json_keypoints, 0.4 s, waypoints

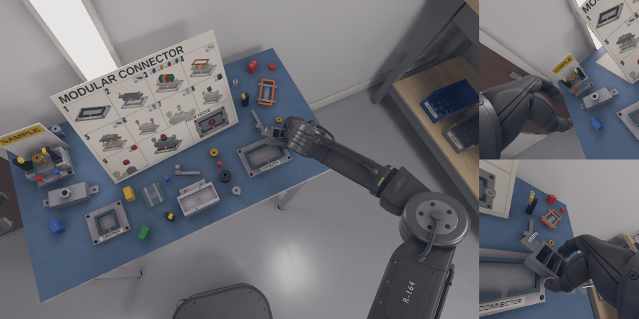R 623 -314 916, -4 4 -100, 93 -35 -5, 45, tips 13 10 105, 20 68 105, 5 68 105, -9 35 47, -18 35 43. L 513 366 1074, 0 0 -100, -95 -30 0, 41, tips 13 -12 104, 20 -66 105, 5 -66 105, -8 -34 56, -18 -33 50. Base. Camera 299 -64 1711, 33 -11 -94, -22 -97 4
{"right": {"points": [627.7, -319.4, 1036.2, 592.8, -302.5, 918.1, 653.9, -325.7, 914.8], "thumb": [12.9, 10.0, 104.6], "index": [19.8, 68.1, 105.3], "middle": [5.0, 68.0, 105.3], "ring": [-8.8, 35.2, 46.8], "little": [-18.4, 35.2, 42.7]}, "left": {"points": [512.8, 366.9, 1193.5, 483.8, 357.1, 1073.5, 542.1, 375.6, 1073.5], "thumb": [12.9, -12.3, 104.4], "index": [19.5, -65.9, 105.4], "middle": [5.2, -66.2, 105.3], "ring": [-8.4, -33.7, 55.7], "little": [-17.9, -32.9, 50.2]}, "base": [0.0, 0.0, 0.000]}

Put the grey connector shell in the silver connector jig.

{"right": {"points": [621.6, -288.1, 1036.0, 587.7, -281.1, 918.3, 638.6, -283.3, 914.6], "thumb": [14.7, 33.8, 99.6], "index": [18.9, 56.5, 103.6], "middle": [5.3, 55.4, 102.3], "ring": [-8.5, 34.9, 47.0], "little": [-18.1, 35.2, 42.6]}, "left": {"points": [512.4, 368.6, 1085.2, 484.3, 356.6, 965.2, 540.4, 380.3, 965.2], "thumb": [12.9, -12.7, 104.5], "index": [19.6, -65.6, 105.5], "middle": [5.2, -65.7, 105.3], "ring": [-8.5, -33.7, 55.9], "little": [-18.0, -32.3, 50.0]}}
